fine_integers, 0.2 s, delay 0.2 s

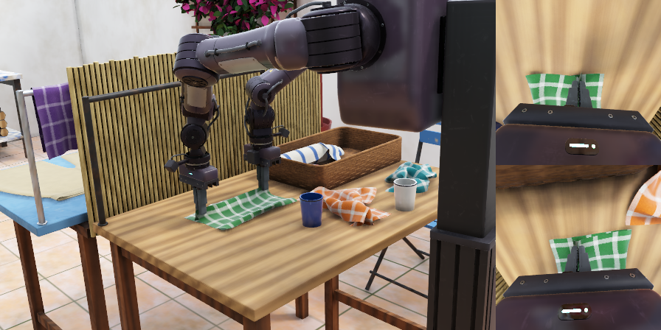R 544 -151 33, -1 1 -100, -99 14 1, 2. L 569 86 33, 0 0 -100, 99 -14 0, 2. Camera -448 1068 583, 62 -72 -29, -77 -64 -5
54431,-15080,3312,-20621,23693,131,213,56918,8621,3305,-23665,-20625,-45,212

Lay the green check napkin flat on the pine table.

55555,-15420,2604,-20621,23690,111,0,57756,8539,2625,-23671,-20631,-56,0
